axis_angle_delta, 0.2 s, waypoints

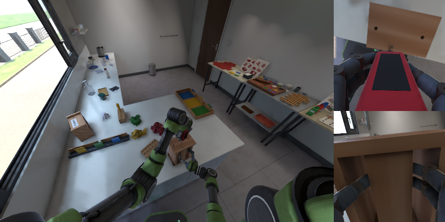R 512 -183 1003, 95 32 0, 32 -95 0, 53, tips 0 -33 144, 12 37 147, -12 37 146. L 523 -160 1201, -1 1 -100, 43 -90 -2, 35, tips 0 27 144, 12 -26 146, -12 -24 146. Base. Head -6 43. Camera 116 -11 1827, 72 -7 -69, -10 -99 0

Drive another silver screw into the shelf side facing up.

right position: 0.0 0.0 0.0; rotation: -0.07 -0.08 0.99 0.1; gripper: 3.8; thumb: 0.0 3.8 -1.6; index: 0.0 -3.2 -0.8; middle: 0.0 -3.2 -0.8
left position: 3.8 4.1 0.7; gripper: 2.0; thumb: 0.0 -3.6 -1.7; index: 0.0 2.9 -1.1; middle: 0.0 2.8 -1.1
base: 0.0 0.0 0.0
